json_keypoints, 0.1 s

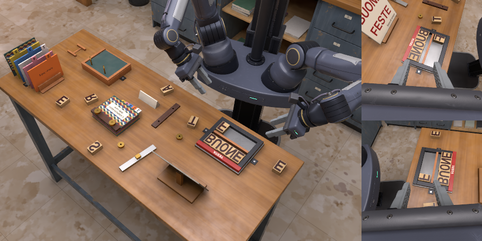R 421 -87 217, 0 68 -73, 100 0 0, 46. L 511 188 217, 0 -66 -75, -100 0 0, 46. Base. Camera 1305 212 1143, -58 -26 -77, -41 91 0
{"right": {"points": [420.8, -168.6, 305.1, 388.0, -87.2, 216.9, 453.6, -87.0, 217.1]}, "left": {"points": [511.5, 267.5, 307.2, 478.7, 188.1, 217.3, 544.3, 187.9, 217.4]}, "base": [0.0, 0.0, 0.000]}

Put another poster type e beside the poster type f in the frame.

{"right": {"points": [420.7, -177.2, 302.5, 390.0, -95.0, 214.3, 455.5, -96.5, 214.4]}, "left": {"points": [511.8, 267.7, 307.1, 479.0, 188.2, 217.2, 544.6, 188.1, 217.3]}, "base": [0.2, 0.0, 0.000]}
